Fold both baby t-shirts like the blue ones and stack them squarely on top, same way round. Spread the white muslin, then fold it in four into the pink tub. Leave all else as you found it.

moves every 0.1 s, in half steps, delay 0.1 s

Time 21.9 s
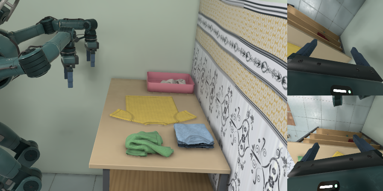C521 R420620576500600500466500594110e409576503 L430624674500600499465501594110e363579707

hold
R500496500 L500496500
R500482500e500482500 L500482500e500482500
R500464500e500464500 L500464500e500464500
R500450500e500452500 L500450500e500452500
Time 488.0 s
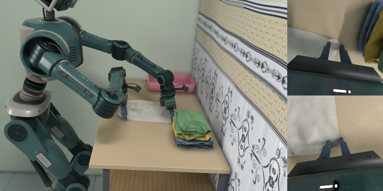C521 R485661581519598504501504400030e470612505 L543662579525597502501501400030e474591627

R500500500500500500497
R500500500500500500508
hold
hold
hold
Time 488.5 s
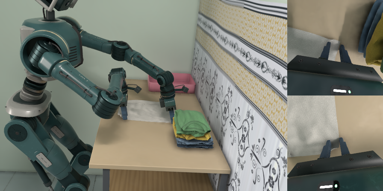C521 R485662581519598504501504400028e470612505 L543663579525597502501501400030e474591627

L500502500
R500502500 L502504499
hold
R500502500
hold
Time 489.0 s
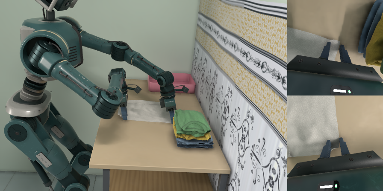C521 R485662581519598504501504400028e470612505 L543663579526597502501501400030e474592626

hold
R500502500 L500504500
R500504500 L500506500
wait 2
R501504502500500500495 L499506503500500500493
R499504503500500500490 L499506503500500500489
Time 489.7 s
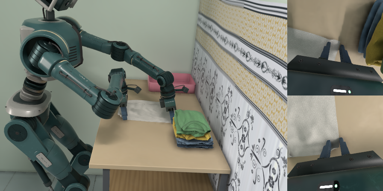C521 R485662582519598504501503400028e470612505 L543663579526597502501502400029e474592626

L499506503
R499504503500500500495 L499506503498500501494
R500504504 L500506504
R500504504500500500497 L500506504500500500496
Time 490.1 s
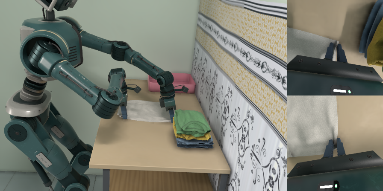C521 R485662582519598504501504400013e470613506 L543663580526597502501501400013e474591627

hold
R501504502500500500497 L499506503500500500497
R501504502 L500506504
R502504503498500501495 L501506506
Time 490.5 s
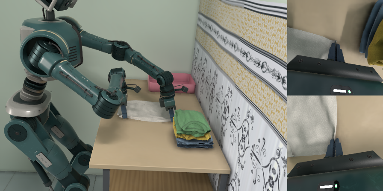C521 R485662583519598504501504400004e471613506 L543663580526597502501502400002e474591628

R500504504 L501506506
L501506506
hold
hold
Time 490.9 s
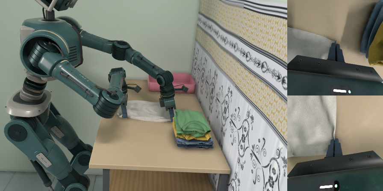C521 R485662584519598503501503400002e471613507 L543663581526597501501501400002e475591629

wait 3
R500488504501500502500 L501492509
R501472509 L500476516
R500456512 L501456521
R498450513498500501500 L500450519
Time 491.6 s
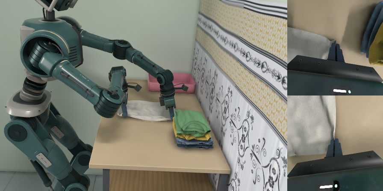C521 R485660584518598504501504400002e472612508 L543661583526597502501502400002e476590632

R500454512499500503500 L502452518
R500462512 L500462516
R500478507 L499476510
hold
